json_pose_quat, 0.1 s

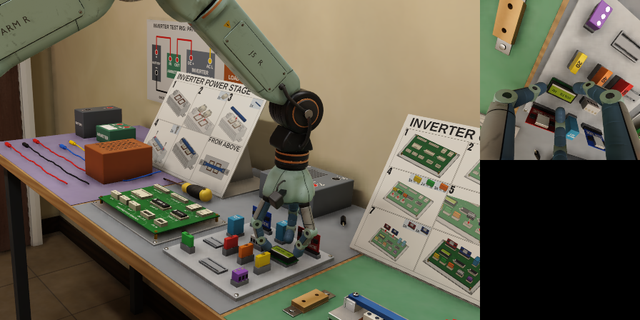R 537 -178 46, 0 0 -100, 1 100 0, 48, tips 0 -32 147, 27 16 147, -27 16 147. Base. Camera -107 -766 451, 64 72 -28, 75 -65 5
{"arm": {"position": [0.537, -0.178, 0.046], "rotation": [0.002, -0.003, -1.000, -0.001], "gripper": 0.048, "thumb": [0.000, -0.032, 0.147], "index": [0.027, 0.016, 0.147], "middle": [-0.027, 0.016, 0.147]}, "base": [0.000, 0.000, 0.000]}

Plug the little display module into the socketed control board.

{"arm": {"position": [0.538, -0.178, 0.043], "index": [0.028, 0.016, 0.147]}}
